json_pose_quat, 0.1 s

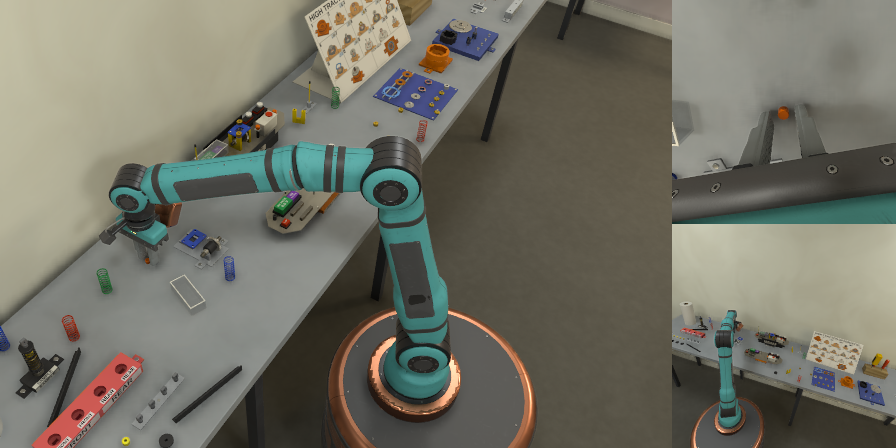R 748 68 878, 0 0 -100, 94 -35 0, 26. Camera 201 1031 2125, 8 -68 -73, -98 -17 6
{"arm": {"position": [0.748, 0.068, 0.878], "rotation": [0.001, -0.821, -0.572, 0.000], "gripper": 0.026}}

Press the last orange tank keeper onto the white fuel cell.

{"arm": {"position": [0.747, 0.068, 0.874], "rotation": [0.002, -0.820, -0.572, 0.000]}}
